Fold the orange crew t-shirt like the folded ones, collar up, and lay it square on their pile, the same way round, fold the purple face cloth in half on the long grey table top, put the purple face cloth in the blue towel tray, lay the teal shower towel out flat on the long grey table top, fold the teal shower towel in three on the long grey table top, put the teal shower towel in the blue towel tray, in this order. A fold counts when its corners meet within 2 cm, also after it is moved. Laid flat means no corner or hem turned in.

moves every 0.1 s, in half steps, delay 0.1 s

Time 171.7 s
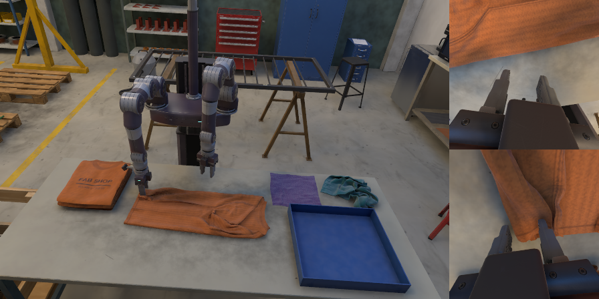C536 R410779535500600500496500400044e411652538 L492752542500600499410501544044e496627558

R500496452
R500492450498502500500
R502488454
R501478460
R500466468
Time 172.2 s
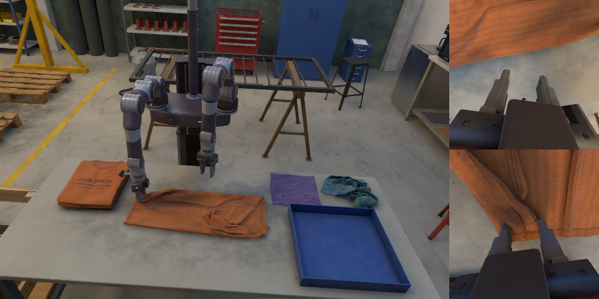C536 R410778520500600500495500400044e412652538 L492752542500600499410501544044e496626558

R497458473
R496454479
R496452485
R493452491
R491456495
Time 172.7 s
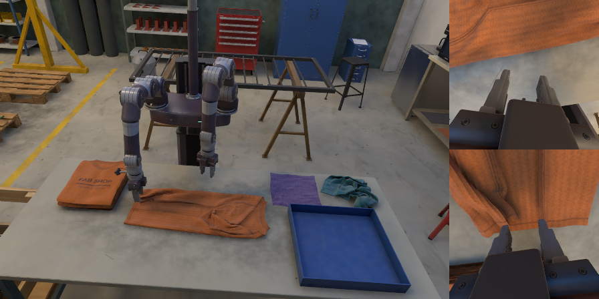C536 R409768514500600500496500400044e411645539 L492752542500600500410501544044e496626558

R492460497
R496472500
R498484500
R498492500
R500496502
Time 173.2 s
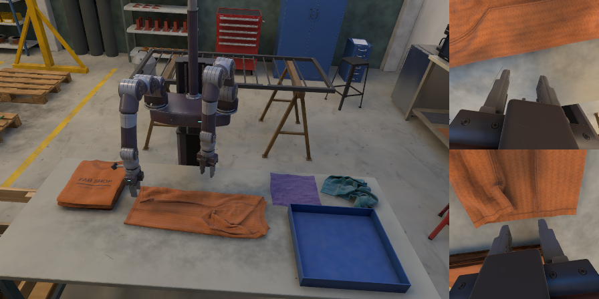C536 R407759512500600500496500400044e410638542 L492752542500600499410501544044e496626558

hold
hold
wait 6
B502496507
B505489522
B508480538
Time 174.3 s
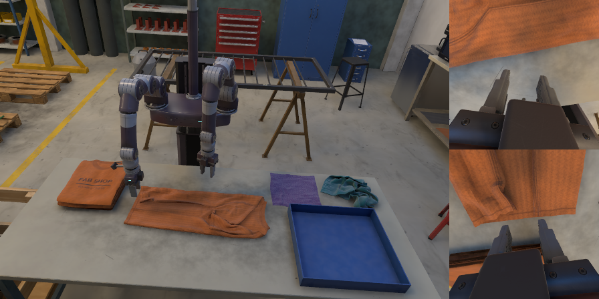C536 R408759511500600500497500400044e411638539 L493752542500600499410500543044e496627558

B512473551
B515468561
B516466567
B517465569
B516466566
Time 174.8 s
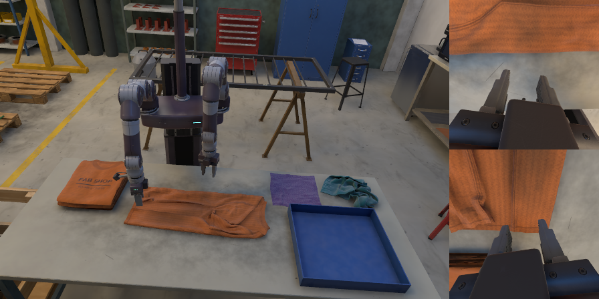C536 R417759496500600500516500401044e414638525 L494752542501600500403501525044e495627558

B514470559
B511476548
B508483534
B504491518
hold
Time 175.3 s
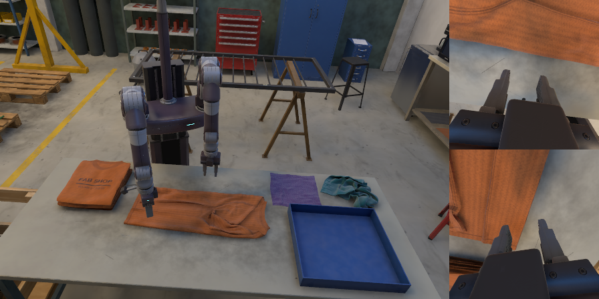C536 R430759481500600500535500406044e421637510 L496752542501600500400501505044e494626559

L503498504
hold
hold
hold
R498500502500504500500 L494500501
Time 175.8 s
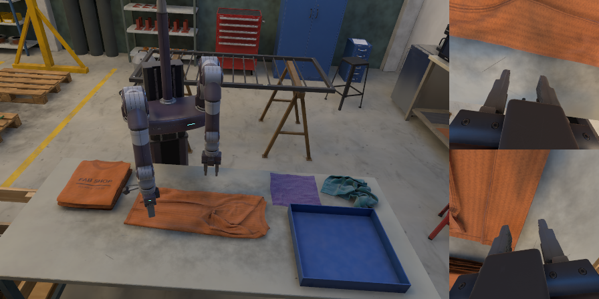C536 R431759482500600500536500407044e422637509 L497752542501600500400501504044e494626559

R496498503500508500500 L488500503
R491498505500516500500 L475500503
R489500505500522500500 L464500502500502500500
R485502504500528500500 L456502501
R483502504500532500500 L450504500
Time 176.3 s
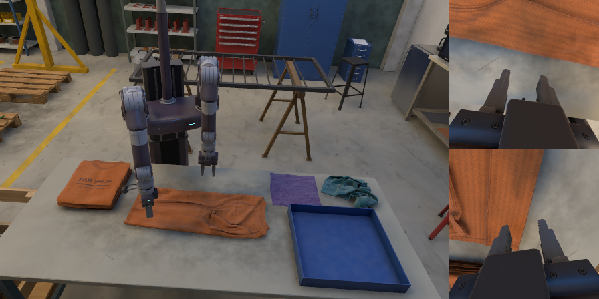C536 R429759482500600500526500403044e421637509 L492752542501600500400501505044e490627558

R483502506500534500500 L448504500
R483502506500534500500 L447504502500502502500
R483502506500532500500 L447504502
R483502506500532500500 L447504502500502500500
R485502506500534500500 L448504500500502500500
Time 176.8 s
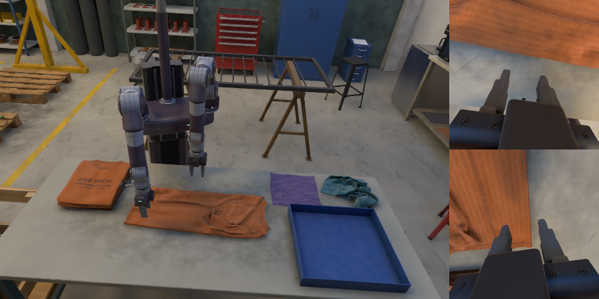C536 R424760483500600500492500400044e417638508 L476753542501600500400501506044e477629558

R485502506500534500500 L450506500
R485504504500532500500 L450506500500502502500
R485504504500532502500 L450506500
R485502506500534502500 L449506502
R485502506500534500500 L449506502500502502500
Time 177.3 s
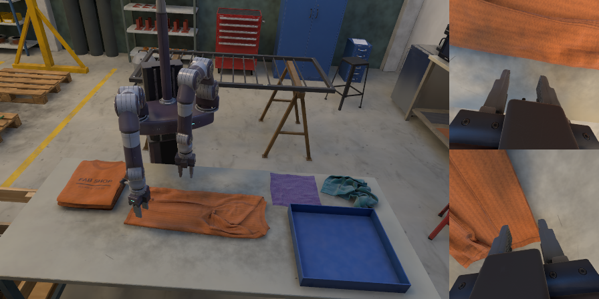C536 R420762483500600500464500407044e415638507 L464755541501600500400501508044e468631558

R485504506500532500500 L450506500
R485504506500532500500 L450506500
R485502506500534500500 L452506500
R485502504500534500500 L454508500
R487504504500532500500 L454508500
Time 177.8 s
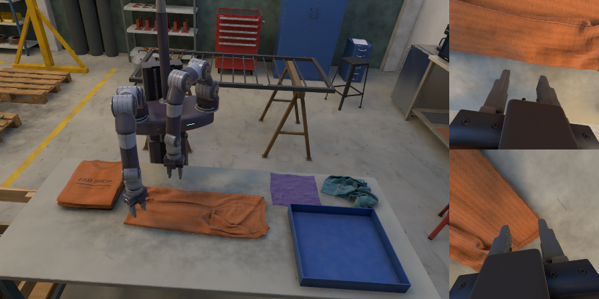C536 R416763485500600500436500423044e412639507 L450757540500600500400500508044e459634559

R487504504500532500500 L454508500500502500500
R487504504500534500500 L454508500
R487506504500534500500 L454510500
R487506504500532502500 L454510500498500502500
R487504506500532502500 L454510500
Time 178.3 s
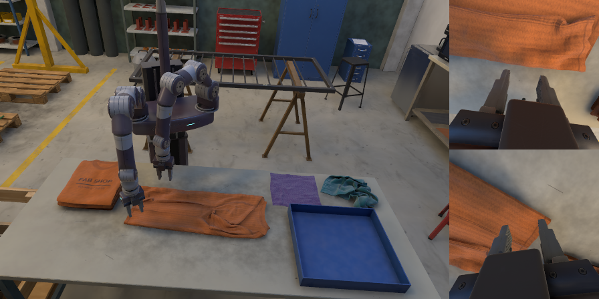C536 R412765485500600500414501449044e409641506 L435760540501600500400501509044e448639561

R487504506500534500500 L454512500
R489506505500534500500 L456512501
R489506505500532500500 L456514501
R487506504500532500500 L456514499
R487508504500534500500 L458516499
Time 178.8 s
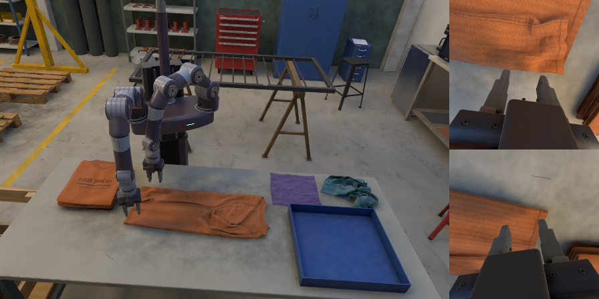C536 R408767486500600501402500479044e406642505 L423764539501600500400501509044e441645563

R490508503498532500500 L458518499
R492508503498528500500 L462516499
R494506503500526500500 L470516500
R496504503500518502500 L480512500
R498502504500510502500 L490506501
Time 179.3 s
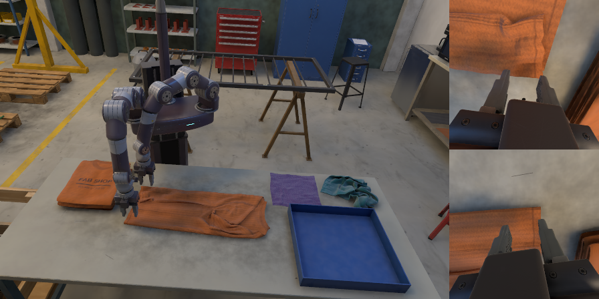C536 R405770486500600500400500506044e405644504 L413769538501600500400501509044e436652564

R502500502500504500500 L496502501
hold
hold
hold
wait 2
R501496504 L504498502
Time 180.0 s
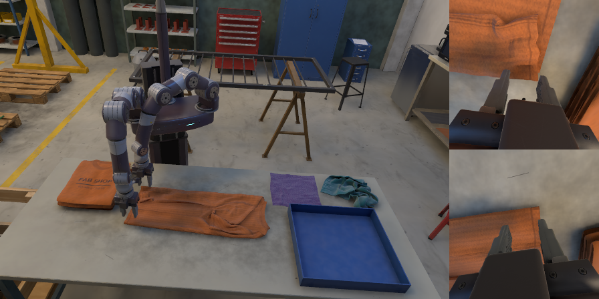C536 R405770486500600500400500509044e405645504 L411770538500600500400500509044e436653564

R503496504
hold
hold
hold
R500502502 L502502502
R500508502 L502506502
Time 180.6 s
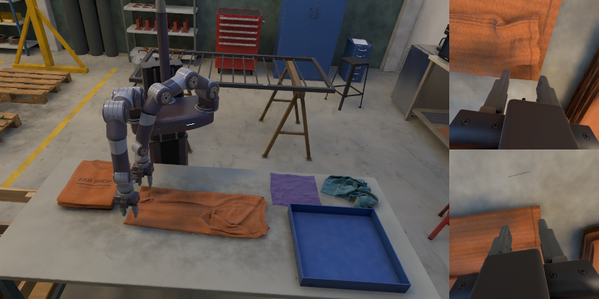C536 R406770487500600500400500509044e405644504 L412770538500600500400500509044e436652564

R500518502 L502516500
R500526502 L500524500
R498532502 L500532498
R498534502 L500534498
R498532502 L502532498
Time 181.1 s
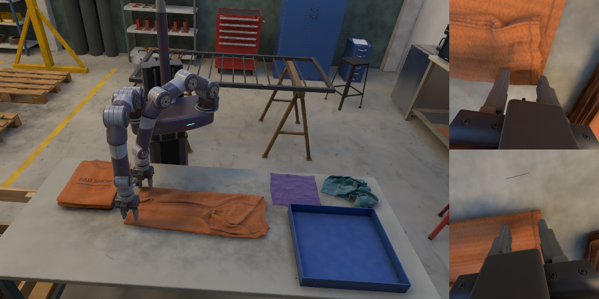C536 R405777487500600500400500509044e404652502 L412777538500600500400500509044e435660562

R498528502 L502528500500500500497
R500520502 L502520502
R501512504 L502512502
hold
hold
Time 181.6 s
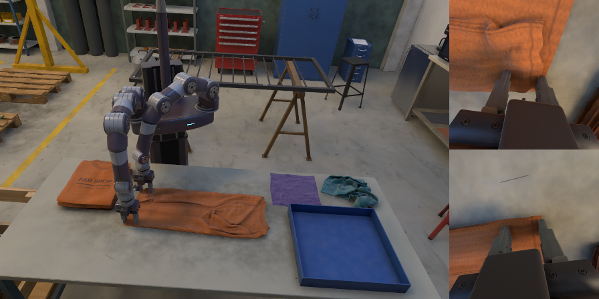C536 R405782487500600500400500509044e404656502 L412781537500600500400500509042e435663562

hold
L504510502500500500503
hold
hold
hold
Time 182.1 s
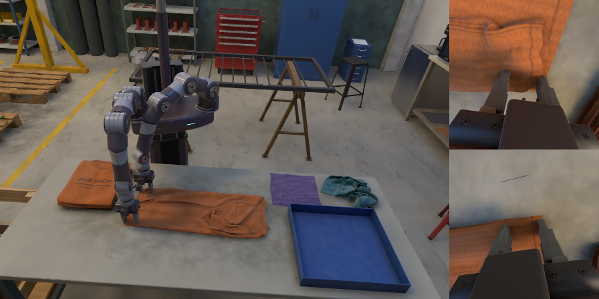C536 R405782487500600500400500509044e404657502 L412781537500600499400500509044e435664562

R498506504500502500490 L500510504502500500490
R496506503500502500490 L498510504502500500490
R494504503500500500490 L496510503502500500490
R494504503500500500490 L496510503500500500490
R492506503500500500490 L495510505
R492506503500500500493 L495510505502500500492
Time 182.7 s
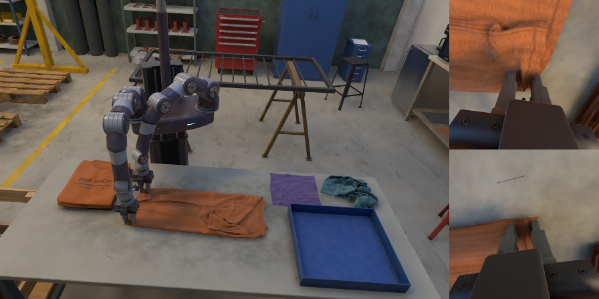C536 R403782487500600500400500509025e403656502 L410781537500600499400500509025e434664562

R492504503 L493510505
R492504503502500500493 L495510505502500500494
R492506503 L493510505
R492506503500500500494 L495510505500500500493
R491504505500500500494 L493510505500500500493
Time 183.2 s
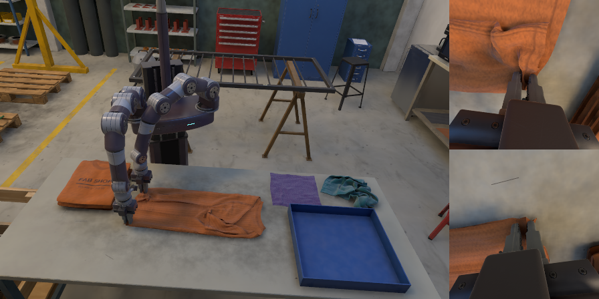C536 R402782487500600500400500509006e401656502 L408781537500600500400500509005e434665563

R491506505 L493510505
R494506503
L498510504
R498506504500500500490
hold
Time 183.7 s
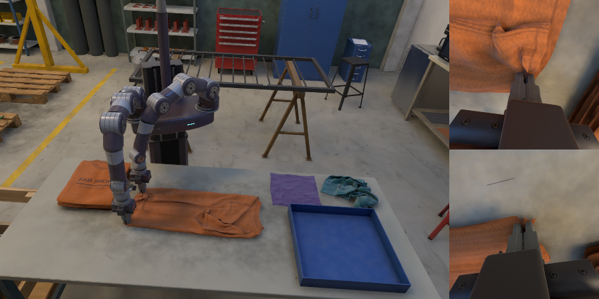C536 R400782487500600500400500509005e400656502 L407781537501600499400501509005e433665563

hold
hold
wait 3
R500498502 L501502504
R502488502 L506492503
R512474499 L512476501
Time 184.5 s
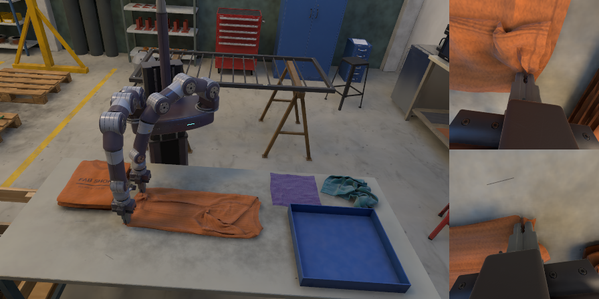C536 R400782487500600500400500509004e400656502 L407781537501600499400501509004e433665563

R526460499 L524460501
R544454499498500498500 L542456501
R556458501497500494500 L555458499
R561460499497500492500 L559460497
R559460497499500492500 L559460499
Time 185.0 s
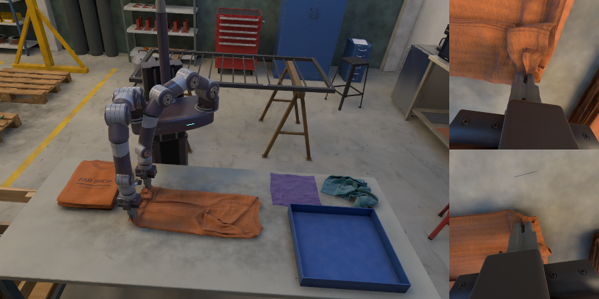C536 R410772486503600499400503509004e406647504 L417771537500600500400500509004e438654562

R559458495499500494500 L557458499
R557456497499500494500 L555456499
R555452499499500494500 L555454499
R555450499497500494500 L553454498
R553450498497500494500 L551452498
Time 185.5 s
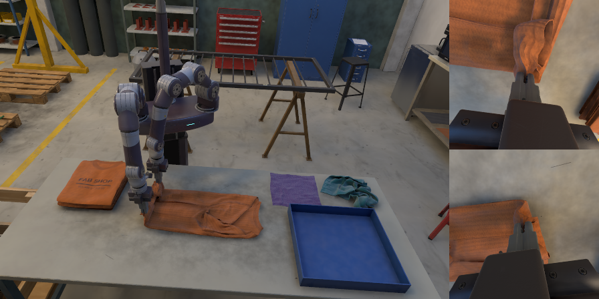C536 R426759485508600496401508509004e417635510 L433758535500600500400500509004e450638560

R550452500 L551452498
R546456500499500496500 L546458500
R540462499499500496500 L538464499
R528472499 L526474499
R516482500500500498500 L516482500
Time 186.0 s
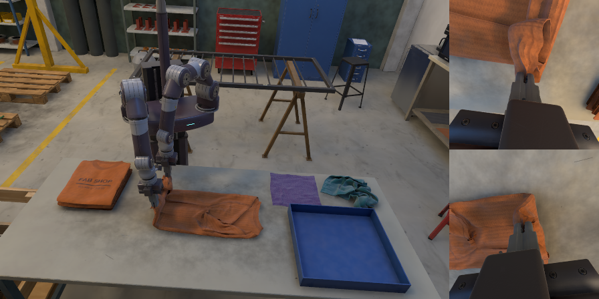C536 R437749484511599495401512509004e421628514 L444748535500600500400500509004e457629561

L508492501
R502496500
hold
hold
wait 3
R506494503498500498500 L506492503
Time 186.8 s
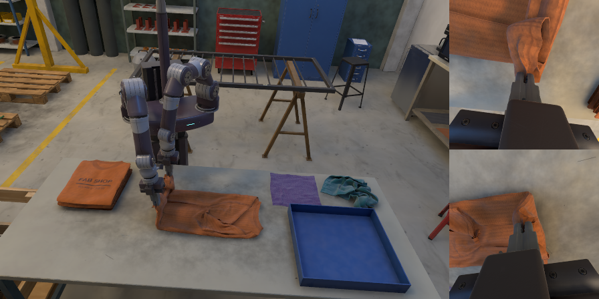C536 R438748484512599495401512509004e422627515 L445747534500600500400500509004e459627562

R514488502 L512486501
R526476501 L524478501
R536466500498500498500 L534468500
R544460501499500496500 L544460501
R548454500499500494500 L548456500
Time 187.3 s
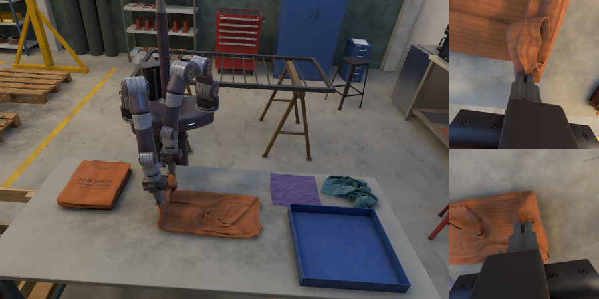C536 R444742483514599494401514509004e425623519 L451742534500600500400500509004e465621564

R550452500499498494500 L551456498
R551452498499498494500 L551456498
R551452498499500494500 L551454498
R551452498 L549454498
R550454500499500496500 L549454498
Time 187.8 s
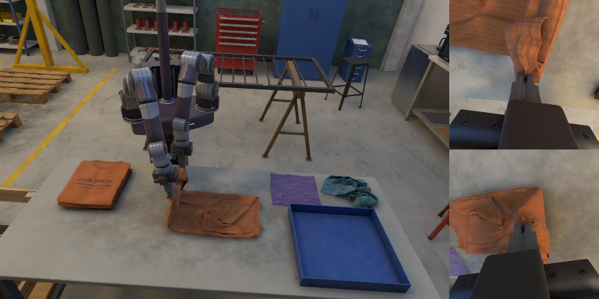C536 R458730482518598493402519508004e429617525 L465730533500600500400500509004e475612569

R548452500497500494500 L550454500
R551452498497500494500 L551454498
R548454500499500496500 L549454498
R544458499499500496500 L544458499
R538464499499500496500 L536464498
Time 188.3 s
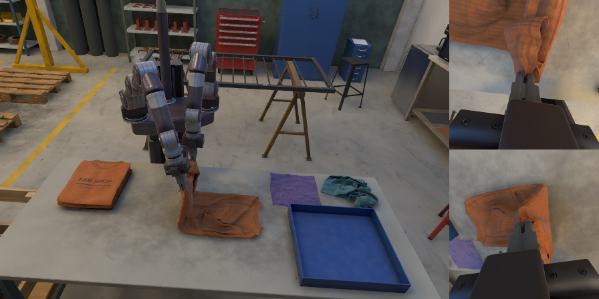C536 R471718481522597491403523508004e432613530 L478717532500600499400500509004e483604576

R526474499499500496500 L526474499
R514482502 L516486500
R506490501 L506492501
hold
hold
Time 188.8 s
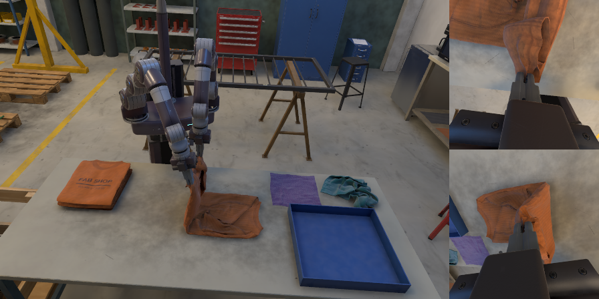C536 R477713481524597490403525508004e433612531 L483713532500600500400500509004e485603578

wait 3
R498500504 L498500502
hold
R498498502 L498498502
hold
hold
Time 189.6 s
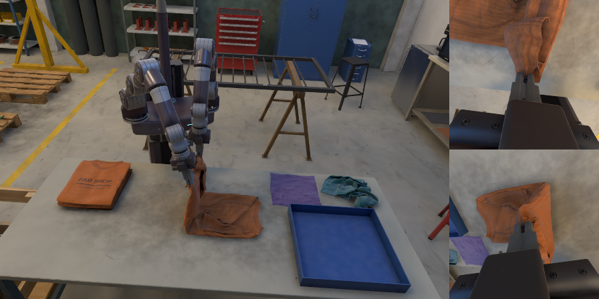C536 R476713481524597490403525508004e433612531 L483713532500600500400500509004e485603577

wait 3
L498498504
R498498502 L496498503 B500501500
R494498501 B501502500
R494498503 L494500501 B502503500
R494498503 L492500501 B502504500
R490498501 L490498503 B502505500
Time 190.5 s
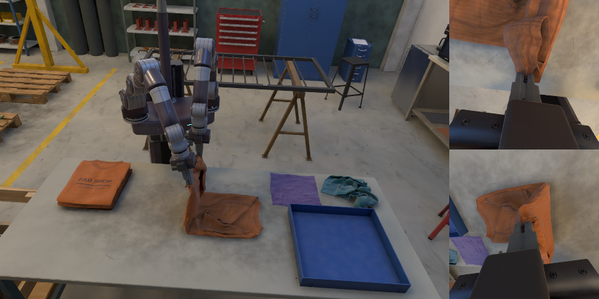C536 R476713481524597490403525508004e433612531 L483713532500600500400500509004e485603577

R488498503 L489498505 B502505500
R485498504 L487498504 B502506500
R483498504 L483498504 B503507500
R484498502 L482498502 B504508500
R484498502 L484498502 B504508500
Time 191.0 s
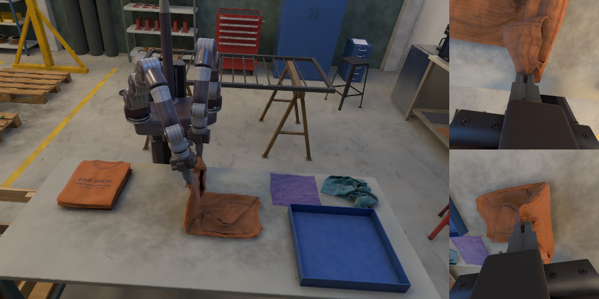C536 R476713481524597490403525508004e434611531 L483713532500600500400500509004e487603577

R482498502 L482500502 B504509500
R477498503 L477498503 B504510500
R475498505 L475498505 B505511500
R475498505 L475498505 B505511500
R475498503 L475498503 B505511500
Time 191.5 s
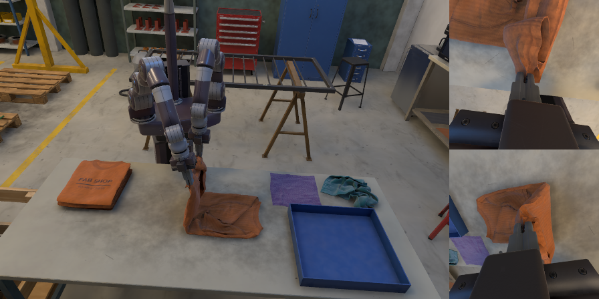C536 R476713481524597490403525508004e437609531 L483713532500600500400500509004e490603577

R474498501 L473498503 B505512500
R471498503 L471498503 B506513500
R471498505 L471500505 B506514501
R471498505 L471500505 B506514501
R471498505 L471498505 B506514500
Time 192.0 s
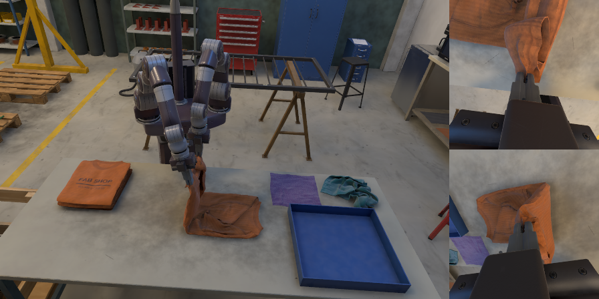C536 R476713481524597490403525508004e441607531 L483713532501600500400501509004e495604577

R467498504 L469498504 B507514500
R466498502 L467498504 B507515500
R468498502 L466498502 B507515500
R469500504 L467498504 B507516500
R467498504 L469498506 B507516500
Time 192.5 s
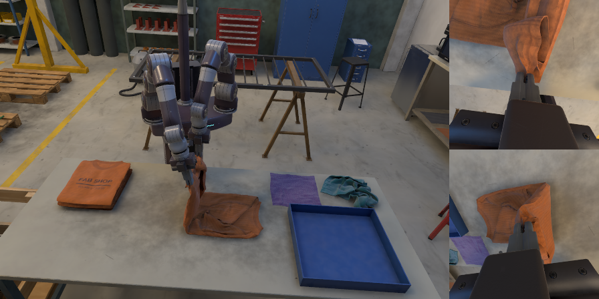C536 R476713481524597490403525508004e446606531 L483713532501600500400501509004e499604576

R467498504 L467498504 B507516500
R465498504 L465498504 B507516500
R465498504 L465500504 B507516500
R465498504 L467500504 B507515500
R467498504 L467498504 B507515500
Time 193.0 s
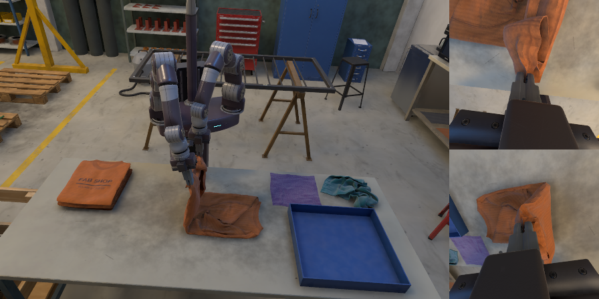C536 R476713481524597490403525508004e450604531 L483713532501600500400501509004e504606575

R467498504 L467498504 B507516500
R467498504 L467498504 B507516500
R469498504 L469498504 B507515500
R469498504 L469498504 B507515500
R468498502 L467498504 B506515500
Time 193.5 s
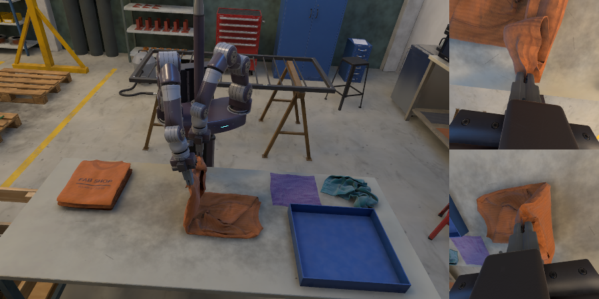C536 R477713481524597490403525508004e455603530 L483713532501600500400501509004e509607574

R469498502 L469498504 B506514500
R471498505 L471498505 B506514500
R471498505 L471498505 B506513500
R473498505 L473500505 B506513500
R475498505 L475498505 B506513500
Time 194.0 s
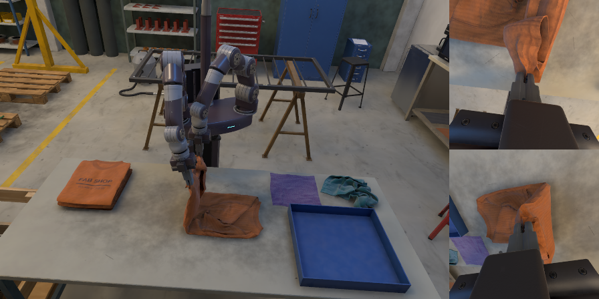C536 R476713481524597490403525508004e458603530 L483713532501600500400501509004e512609574

R475498503 L477498503 B506512500
R477498503 L477498503 B505511500
R477498503 L475498503 B505511500
R477498503 L477498505 B504510500
R481496504 L481498504 B504509501
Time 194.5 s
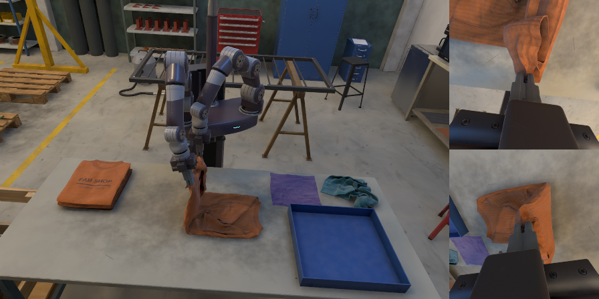C536 R477713481524597491403525508004e461603530 L483713532501600500400501509004e515610573

R483496504 L483500504 B504509501
R483498504 L485500504 B504508500
R486500502 L488498503 B503507500
R488498503 L488496503 B503506500
R489498505 L487498504 B503506500
